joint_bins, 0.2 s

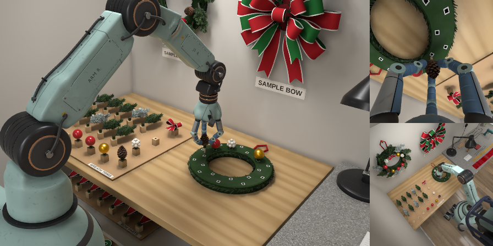R joints 10 37 90 4 46 -115, 557 -89 93, 5 3 -100, -20 98 2, 26, tips 0 -19 145, 19 12 146, -18 11 145. Torso joints 320. Base. Camera -393 -678 690, 73 52 -43, 59 -80 3

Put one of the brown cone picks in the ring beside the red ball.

128 130 130 128 124 128 20 128 128 128 128 128 128 128 128 128 128 128 128 128
